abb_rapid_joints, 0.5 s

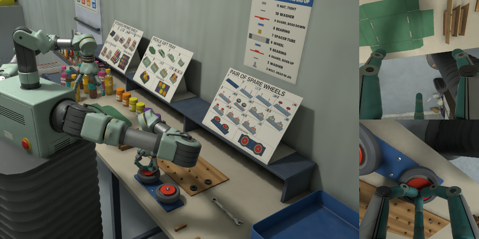R joints 63 68 -78 138 -141 107 144, 317 -296 55, -1 0 -100, 33 95 0, 8, tips 0 -12 132, 10 6 132, -10 6 132. L joints 108 40 -95 104 -113 114 -64, 478 192 250, 0 0 -100, 0 -100 0, 142, tips 0 82 147, 71 -41 147, -71 -41 147. Torso joints 412. Base. Camera -640 -1026 923, 76 46 -46, 54 -84 4
T_ROB_R: MoveAbsJ [62.6,68.1,-77.8,138.0,-140.7,107.4,143.9], vmax, fine, tool0;
T_ROB_R: g_MoveTo 7.5;
T_ROB_R: Set_thumb [0.0,-11.9,132.0];
T_ROB_R: Set_index [9.8,6.2,132.0];
T_ROB_R: Set_middle [-10.4,5.6,132.1];
T_ROB_L: MoveAbsJ [107.5,40.0,-94.9,104.1,-113.0,113.8,-63.6], vmax, fine, tool0;
T_ROB_L: g_MoveTo 142.1;
T_ROB_L: Set_thumb [0.0,82.0,146.6];
T_ROB_L: Set_index [71.1,-41.0,146.5];
T_ROB_L: Set_middle [-71.1,-41.0,146.5];
Set_torso [411.7];
Set_base [0.0,0.0,0.0];

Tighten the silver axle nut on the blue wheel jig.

T_ROB_R: MoveAbsJ [68.6,68.4,-85.2,138.1,-138.8,103.3,95.2], vmax, fine, tool0;
T_ROB_R: g_MoveTo 15.2;
T_ROB_R: Set_thumb [0.0,-16.3,131.8];
T_ROB_R: Set_index [12.8,8.2,131.8];
T_ROB_R: Set_middle [-13.6,7.4,132.0];
Set_base [0.0,-0.1,0.0];
